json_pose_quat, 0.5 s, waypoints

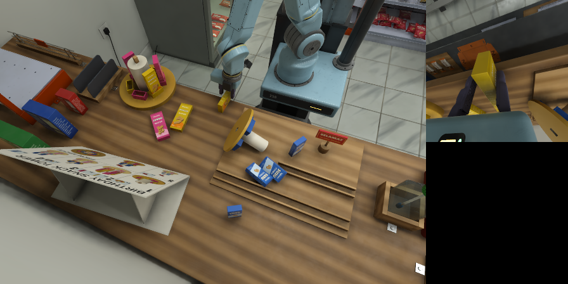R 328 -184 874, 8 0 -100, 9 100 1, 36. Base. Camera 887 39 1604, -42 -25 -87, -40 92 -7
{"arm": {"position": [0.328, -0.184, 0.874], "rotation": [0.042, 0.045, 0.998, 0.001], "gripper": 0.036}, "base": [0.000, 0.000, 0.000]}

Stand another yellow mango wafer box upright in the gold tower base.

{"arm": {"position": [0.328, -0.185, 0.874], "gripper": 0.000}}
